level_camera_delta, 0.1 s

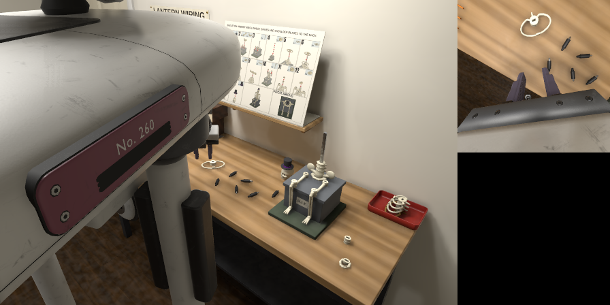R -99 559 961, -1 96 28, 100 1 0, 34. Base. Camera 1482, -1 50 87, 100 2 0

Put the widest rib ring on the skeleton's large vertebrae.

R472521538498494499500 B500500500
